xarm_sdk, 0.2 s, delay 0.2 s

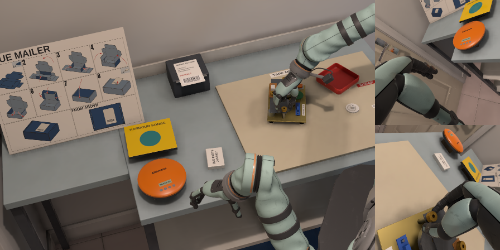R 373 -386 65, -1 -2 -100, 71 71 -2, 12, tips 13 22 105, 13 56 105, 6 37 58. L 391 102 193, 0 0 -100, -100 0 0, 81, tips 13 10 103, 18 -89 104, 3 -89 105. Base. Camera 84 775 1222, 33 -62 -71, -92 -39 -8
right.set_servo_cartesian([373.4, -386.2, 64.9, -178.9, 0.3, 134.9])
right.set_gripper_position(123)
right.move_thumb(13.0, 22.3, 104.6)
right.move_index(13.2, 55.8, 105.5)
right.move_middle(5.6, 37.3, 57.8)
left.set_servo_cartesian([391.0, 102.5, 193.5, 179.9, 0.1, -90.0])
left.set_gripper_position(850)
left.move_thumb(12.8, 10.3, 103.3)
left.move_index(17.8, -89.0, 104.3)
left.move_middle(3.4, -89.5, 105.3)
base.move(0.0, 0.0, 0.0)

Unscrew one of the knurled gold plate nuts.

right.set_servo_cartesian([372.5, -382.9, 64.6, -179.8, 0.1, 102.5])
right.set_gripper_position(128)
right.move_thumb(12.7, 22.0, 104.6)
right.move_index(13.1, 55.4, 105.4)
right.move_middle(5.6, 37.3, 60.8)
left.set_servo_cartesian([391.7, 102.5, 193.5, 180.0, 0.0, -90.0])
base.move(0.0, -0.1, 0.0)
